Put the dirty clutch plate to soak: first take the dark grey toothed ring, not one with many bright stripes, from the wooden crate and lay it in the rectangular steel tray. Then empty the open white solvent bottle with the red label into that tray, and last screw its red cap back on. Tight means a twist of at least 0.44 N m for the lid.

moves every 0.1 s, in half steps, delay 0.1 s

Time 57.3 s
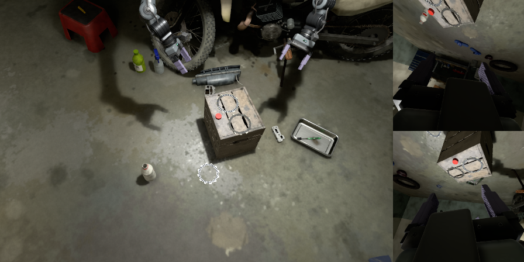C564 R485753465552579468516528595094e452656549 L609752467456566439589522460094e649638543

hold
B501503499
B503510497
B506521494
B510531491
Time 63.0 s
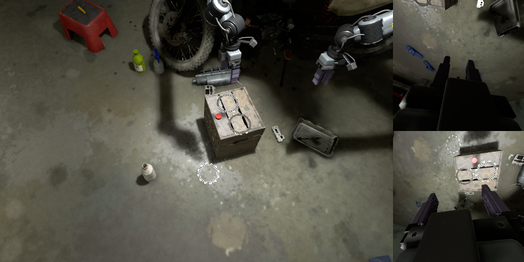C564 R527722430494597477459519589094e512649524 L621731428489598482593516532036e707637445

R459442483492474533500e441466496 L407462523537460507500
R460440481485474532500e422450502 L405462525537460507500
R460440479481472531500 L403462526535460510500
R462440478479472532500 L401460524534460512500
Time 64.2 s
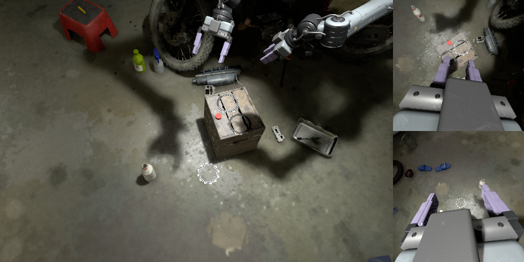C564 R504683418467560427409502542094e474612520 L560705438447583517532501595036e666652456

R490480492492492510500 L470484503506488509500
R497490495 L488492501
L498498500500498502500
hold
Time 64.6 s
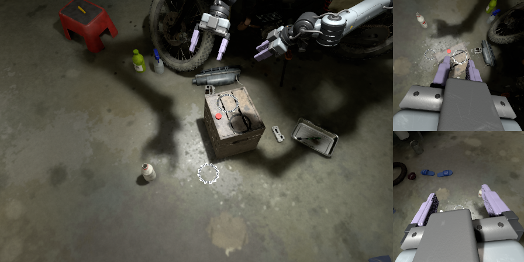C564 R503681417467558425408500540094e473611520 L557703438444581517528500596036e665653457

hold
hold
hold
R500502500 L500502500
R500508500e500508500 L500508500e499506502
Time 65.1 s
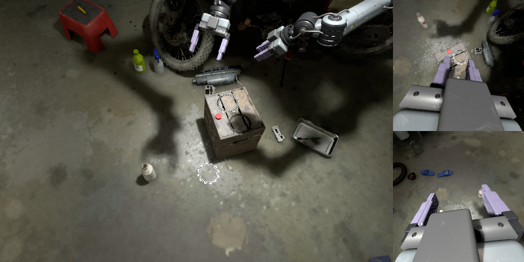C564 R503682417467558425408500540094e473611520 L557703438444581517528500596036e665653458

R500514500e500516500 L500514500e499514502
R500520500e500522500 L500520500e498522500
R500526500e500526500 L500526500e500528500
R500532500e500532500 L500532500e500534500
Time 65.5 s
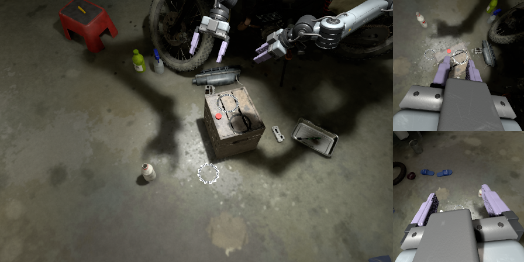C564 R503687417467558425408500540094e474615520 L557709438444581517528500596036e665658458

R500538500e500538500 L500538500e500538500
R500544500e502542500 L500544500e500540500
R500548500e502546500 L500548500e500540500
R500548500e502546500 L500548500e500542502
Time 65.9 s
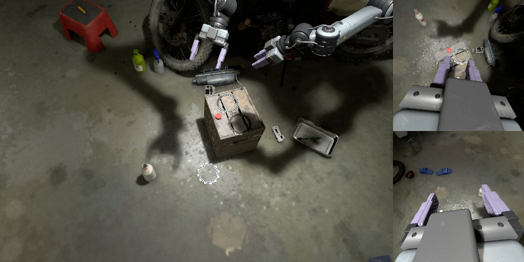C564 R503696417467558425408500540094e474625520 L557718438444581517528500596036e665666458

R500544500e502544500 L500546500e500542500
R500540500e500540500 L500540500e500540500
R500538500e500540498 L500538500e500540500
R500540500e500540498 L500540500e500540500
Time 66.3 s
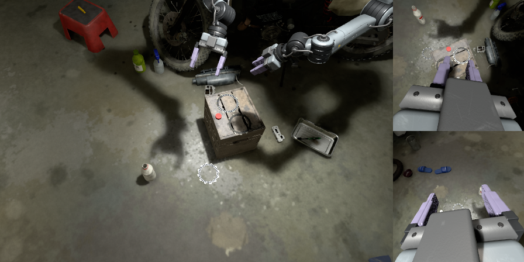C564 R503707417467558425408500540094e474634520 L557728438444581517528500596036e665675458

R500540500e500542500 L500540500e500540500
R500542500e500542500 L500542500e500540500
R502540500e500540500 L500540500e500540500
R500536500e500538500 L500536500e500540500
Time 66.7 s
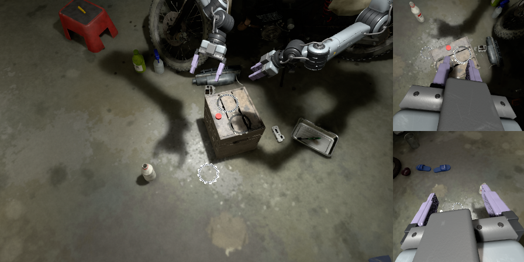C564 R503715417467558425408500540094e474643520 L557737438444581517528500596036e665684458

R500538500e500540500 L500538500e500540500
R500540500e500542500 L500540500e500540500
R500540500e500540500 L500540500e500540500
R500542500e500540498 L500542500e500540500
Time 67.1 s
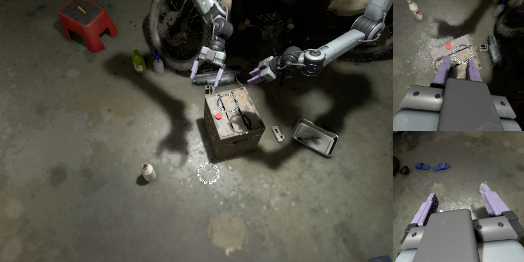C564 R503724417467558425408500540094e474652520 L557746438444581517528500596036e665693458

R500542500e500542498 L500542500e500540500
R500540500e500542500 L500540500e500540500
R500538500e500540500 L500538500e500540500
R500538500e500540500 L500538500e500540500
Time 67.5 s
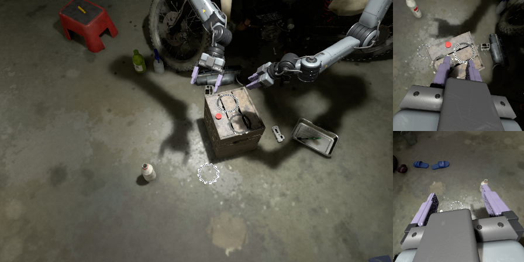C564 R503732417467558425408500540094e474661520 L557754438444581517528500596036e665702458

R500538500e500540500 L500538500e500540500
R500542500e500542500 L500542500e500540500
R500542500e500542500 L500542500e500540500
R500540500e500540500 L500540500e500540500
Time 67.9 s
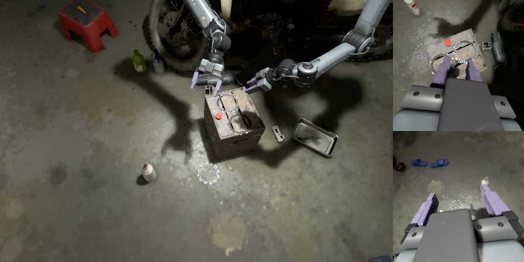C564 R503741417467558425408500540094e474670520 L557763438444581517528500596036e665711458

R500536500e500538498 L500538500e500540500
R500540500e500540498 L500540500e500540500
R500540500e500540500 L500540500e500540500
R500540500e500540500 L500540500e500540500
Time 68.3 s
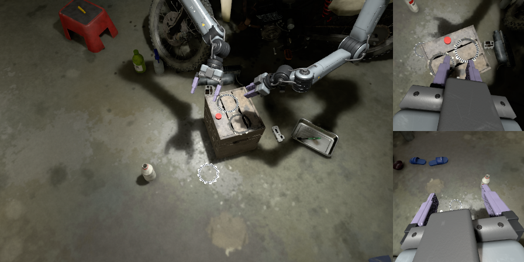C564 R503751417467558425408500540094e474678520 L557773438444581517528500596036e665720458

R500542502e500542500 L500540500e500540500
R500542500e500542500 L500540500e500540500
R500540500e500542500 L500540500e500540500
R500538500e500540500 L500540500e500540500
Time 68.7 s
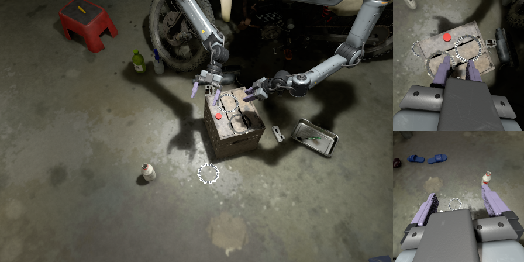C564 R503759417467558425408500540094e474687520 L557781438444581517528500596036e665729458

R500536500e500538500 L500538500e500540500
R500538500e500540498 L500538500e500540500
R500542500e500542498 L500542500e500540500
R500542500e500542500 L500542500e500540500
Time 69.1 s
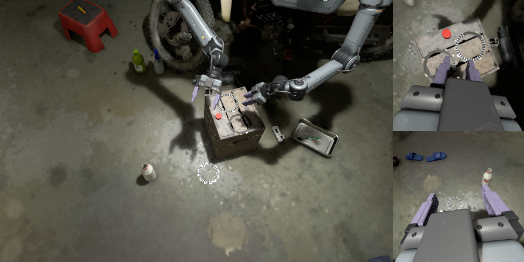C564 R503769417467558425408500540094e474696520 L557791438444581517528500596036e665738458

R500540500e500540500 L500540500e500540500
R500540500e500540500 L500538500e500540500
R500538500e500540500 L500538500e498540500
R500534500e498538500 L500534500e498540499
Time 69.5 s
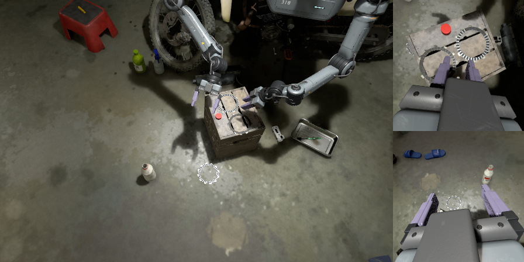C564 R503778417467558425408500540094e474705520 L557799438444581517528500596036e665747458

R500526500e496532501 L500528500e498538499
R500520500e498524500 L500520498e500528498
R498514500e500516500 L500514500e500516498
R498508500e500508500 L500508500e500506500
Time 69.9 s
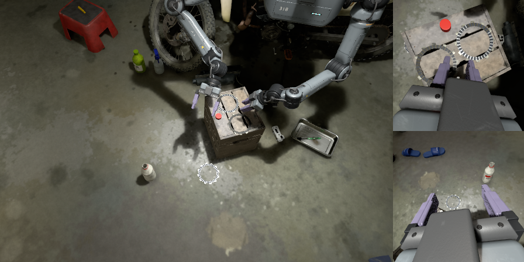C564 R503781417467558425408500540094e473710520 L557803438444581517528500596036e665753458

R500504500e500502498
hold
hold
hold
R500506500 L500506500
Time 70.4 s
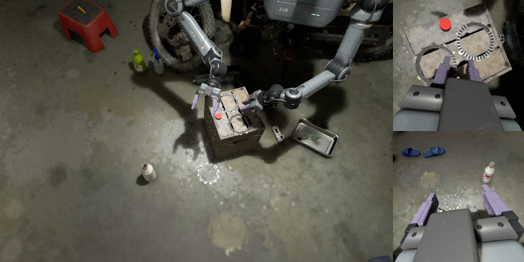C564 R503782417467558425408500540094e473711520 L557803438444581517528500596036e665753458

R500520500e502520500 L500518500e500516500
R500534500e500536500 L500534500e500534500
R500538500e500540500 L502538500e500542500
R500530500e500532500 L500530500e500532500
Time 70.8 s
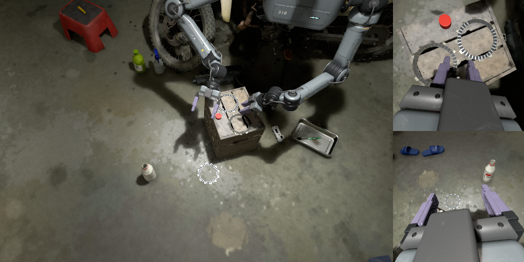C564 R503788417467558425408500540094e473717520 L557809438444581517528500596036e665759458

R500516500e500518500 L498516500e500518500
Re500504500
hold
hold
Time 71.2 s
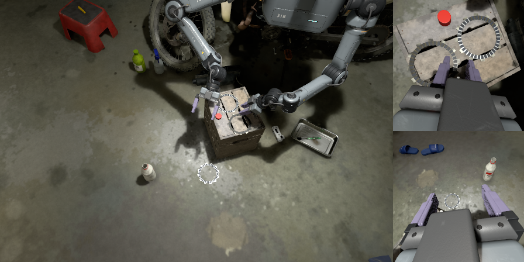C564 R503790417467558425408500540094e473719520 L557811438444581517528500596036e665761458

hold
L501516498
L499530496
L499534496
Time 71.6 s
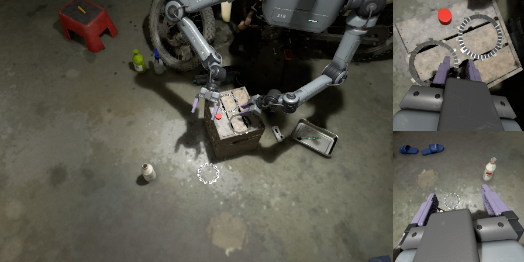C564 R503790417467558425408500540094e473719520 L557815437444581517528500596036e665761458

L499528496
L500518498
hold
L500502500
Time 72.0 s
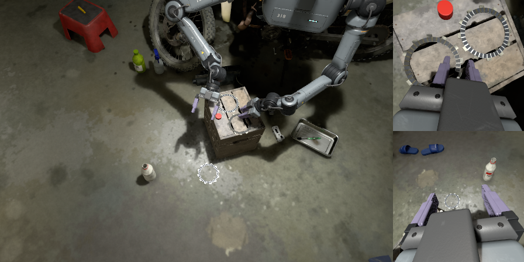C564 R503790417467558425408500540094e473719520 L557819437444581517528500596036e665761458

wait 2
L500504500
L500508498
L498510499
L498510500
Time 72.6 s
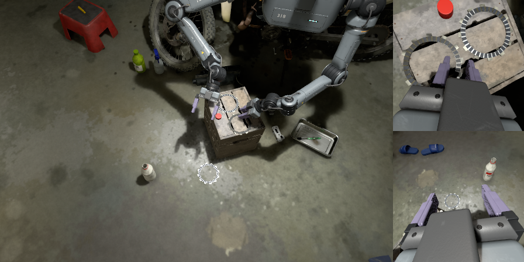C564 R503790417467558425408500540094e473719520 L557820437444581517528500596036e664761458

L500512500
L500512498
L500500500
hold
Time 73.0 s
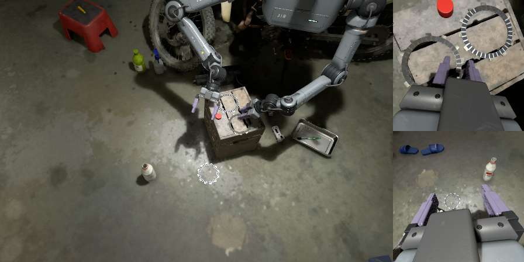C564 R504790417467558425408500540094e473719520 L556821437443581517528500596036e664761458

hold
hold
hold
hold
L500500500500500500464
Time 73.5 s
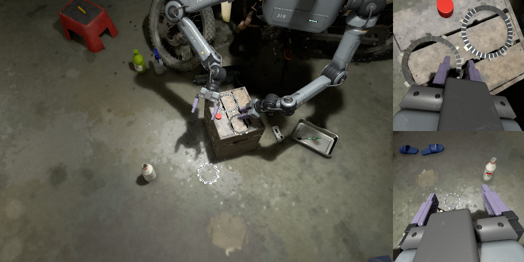C564 R503790417467558425408500540094e473719520 L556821437444581517528500596036e664761458

hold
hold
hold
hold
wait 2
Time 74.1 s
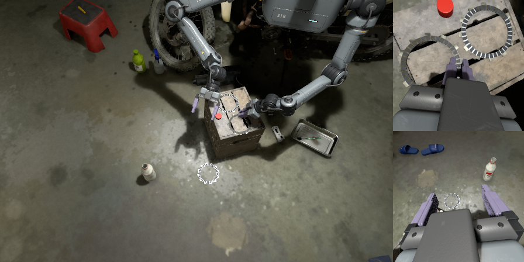C564 R503790417467558425408500540094e473719520 L556821437444581517528500596010e664761458

hold
L500498500
L500492500
L502482500
L506470499
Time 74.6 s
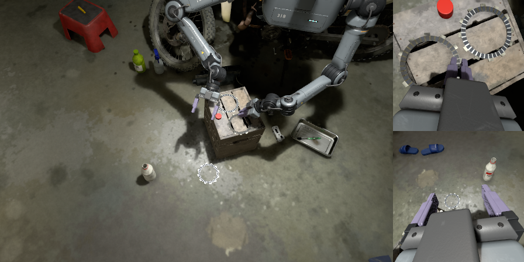C564 R503790417467558425408500540094e473719520 L557819437444581516528500596010e664761458

L510462500500498500500
L527460500500490500500
L549464500500484500500
L575476502502478500500
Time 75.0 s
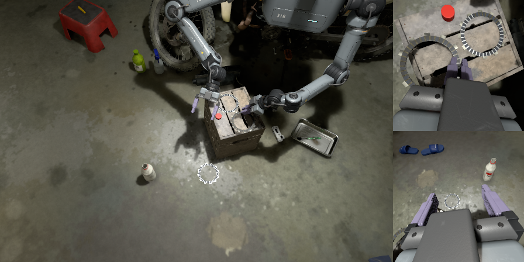C564 R503790417467558425408500540094e473719520 L562810437443581512522500598010e671762460

L591488502502472500500
L601494502500470500500
L603496502500468500500
L603496502500468500500
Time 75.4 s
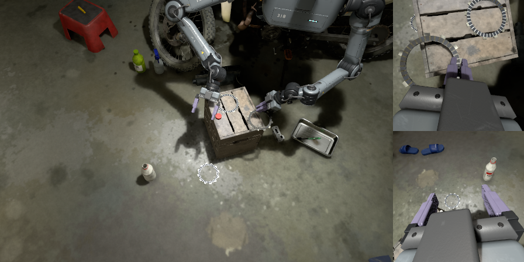C564 R504790417467558425408500540094e473719520 L587808438442581498496499600010e692762472

L603496500500468500500
L603500500500466500500e596462573
L601508500500466500500e589456577
L595524502498468500500
